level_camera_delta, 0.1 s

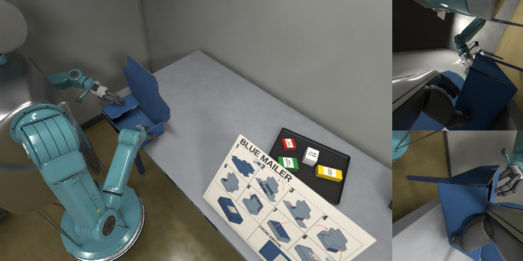R -174 821 617, 63 68 37, -65 20 74, 4, tips 13 39 123, 21 59 124, 4 57 124. L -352 775 771, 73 68 -3, -54 60 59, 41, tips 15 -22 125, 21 -76 126, 4 -81 125. Base. Camera 1622, 1 79 62, 100 -1 0

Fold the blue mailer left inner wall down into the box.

R500511499501500498496t505523490i499490496m500495498 L506505502506498502515t500506502i500491501m500489501 B500500500
